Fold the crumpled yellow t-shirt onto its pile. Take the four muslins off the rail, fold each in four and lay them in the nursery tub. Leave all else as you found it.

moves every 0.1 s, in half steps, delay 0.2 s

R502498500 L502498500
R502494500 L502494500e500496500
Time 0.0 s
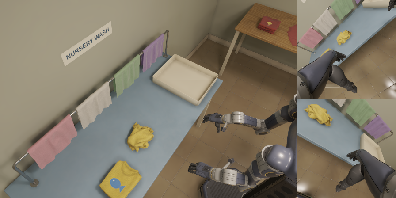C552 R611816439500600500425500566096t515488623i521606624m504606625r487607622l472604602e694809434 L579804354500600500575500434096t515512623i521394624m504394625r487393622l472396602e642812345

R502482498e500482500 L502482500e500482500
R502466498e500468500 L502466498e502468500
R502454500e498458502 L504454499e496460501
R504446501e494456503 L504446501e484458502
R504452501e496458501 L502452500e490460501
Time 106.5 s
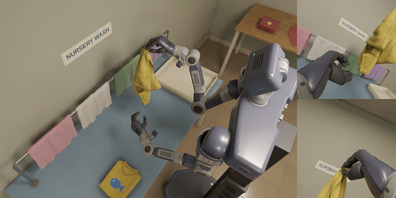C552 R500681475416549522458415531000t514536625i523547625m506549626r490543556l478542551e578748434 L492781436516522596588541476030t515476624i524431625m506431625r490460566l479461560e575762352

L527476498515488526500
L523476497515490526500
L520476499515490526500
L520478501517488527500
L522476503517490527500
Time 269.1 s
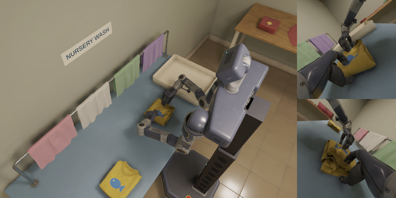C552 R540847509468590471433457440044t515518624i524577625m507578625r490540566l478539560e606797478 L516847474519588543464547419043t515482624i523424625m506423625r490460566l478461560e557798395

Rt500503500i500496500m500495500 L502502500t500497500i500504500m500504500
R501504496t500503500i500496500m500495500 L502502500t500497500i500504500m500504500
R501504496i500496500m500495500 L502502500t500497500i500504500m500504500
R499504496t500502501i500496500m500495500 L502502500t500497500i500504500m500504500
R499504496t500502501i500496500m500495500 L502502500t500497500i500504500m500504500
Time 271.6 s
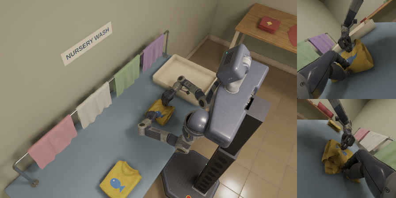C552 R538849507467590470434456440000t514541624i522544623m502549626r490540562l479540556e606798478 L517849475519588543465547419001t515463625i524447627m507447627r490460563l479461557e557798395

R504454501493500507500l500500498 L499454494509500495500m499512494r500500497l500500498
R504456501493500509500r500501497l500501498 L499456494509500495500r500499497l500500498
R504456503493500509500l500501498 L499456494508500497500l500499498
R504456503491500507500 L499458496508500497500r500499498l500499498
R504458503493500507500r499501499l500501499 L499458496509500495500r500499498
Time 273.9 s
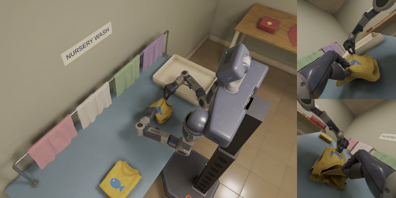C552 R538829507454579459442438447000t514541624i523545624m502548626r490543556l478542551e606797478 L515830472524579556468561427001t515462625i524447627m508447627r490457556l478458551e558798393

R493522491 L493526489
R493520493 L495526489498500502500
R493520493 L495526489498500502500
R493520493 L495526491496500501500
R493520495 L495526491494500503500
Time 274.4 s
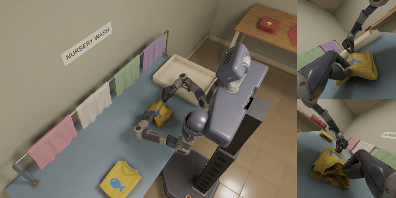C552 R536836505454579458442438447000t514541624i523545624m502548626r490543556l478542551e606797478 L513838470524581554468559426001t515462625i524447627m508447627r490457556l478458551e556798394

R495520495 L495526491494500503500
R495522495 L495528491495500503500
R495522495 L495528491495500503500
R497520495 L497526492494500503500
R498512498 L499514494
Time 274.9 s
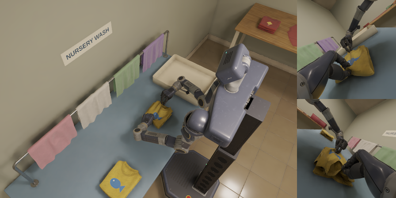C552 R533842504454579459442438447000t514541624i523545624m502548626r490543556l478542551e604797479 L511846468522584550466554423001t515462625i524447627m508447627r490457556l478458551e555798396

hold
hold
hold
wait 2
R497498506
R494498511
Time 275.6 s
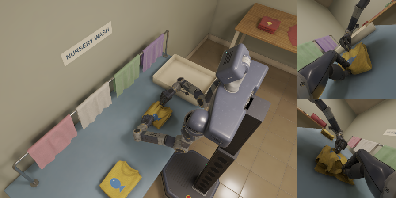C552 R533844504454579459442438447000t514541624i523545624m502548626r490543556l478542551e604797479 L511848467521585548466553422001t515462625i524447627m508447627r490457556l478458551e555798396

R492498513
R492498511
R492498513
R494498511
R497498508
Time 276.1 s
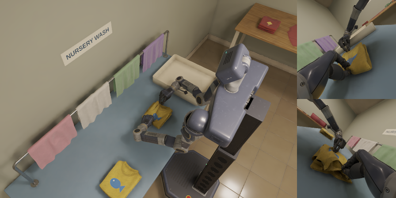C552 R531843507454579458442438447000t514541624i523545624m502548626r490543556l478542551e601795483 L511848467521585548466553422001t515462625i524447627m508447627r490457556l478458551e555798396

hold
hold
hold
Rt503515494i499498499 Lm497512494
R504498503t502506497i501504501m504497497r500499502l500499501 L499500496t501490496i499505498m498504496r499501502l500501501
Rt502492500i502515502m503510499r500498506l501499503 L499498494t500506499i500491500m499490498r500501504l501501503
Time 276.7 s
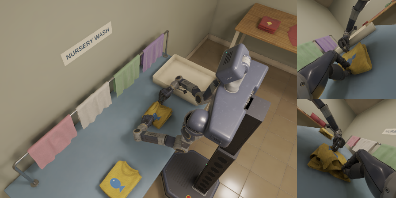C552 R530843508454579459442438447000t514541624i523545624m502548626r490543556l478542551e600795484 L511848467521585549466553422001t515462625i524447627m508447627r490457556l478458551e555798396

R504498503t501483501i502521502m503519500r500496507l501498507 L499498494t500515499i500483498m500483498r500502509l501502507
Rt500481501i501519501m502519498r500498507l500499504 L499498494t500518500i499485498m500483499r500501505
R504498501t500488500i499512499m501512499 Lt500512500i499488499m500490500
R504498501t500496500i499505499r500500502l500500502 L500496498t500505500i499495500m500497500r500500502l500500502
R504498501r500501502 L501498496i500499500l500500502
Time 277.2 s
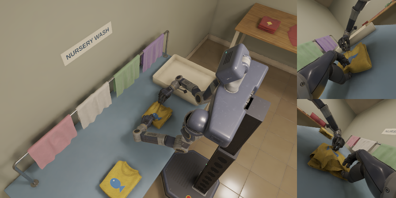C552 R530843509454579459442438447027t515525624i525567626m506569625r490540564l478540557e600795485 L510847466521585548466553422031t515475624i524431625m506429625r490459563l479461558e554798396

L499498496t499503500
R502496500m500499500 L499498496t499502501r500501501
R502496500l500499501 Lt499502501
R502498500 L499498496
hold
